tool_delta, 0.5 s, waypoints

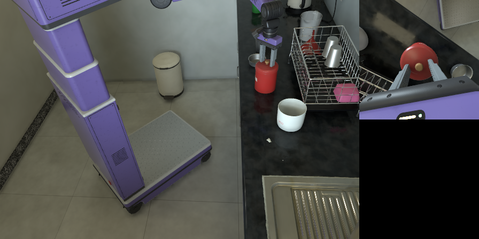R 324 877 1276, 0 100 0, -62 0 78, 50. Camera 1859, -9 69 72, 99 12 0

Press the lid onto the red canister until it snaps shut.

R510538426500500500559
